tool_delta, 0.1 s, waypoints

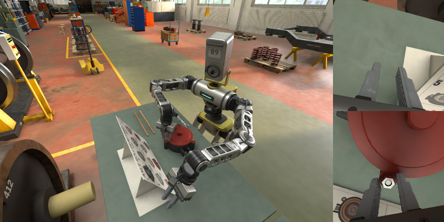R 1 682 682, 0 100 -1, 88 0 -47, 26. L 6 625 284, -50 82 -27, -47 0 88, 26. Base. Camera 774, 0 58 82, 100 0 0

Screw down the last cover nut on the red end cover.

R500500500501500540487 L500500499500500501500 B500500500
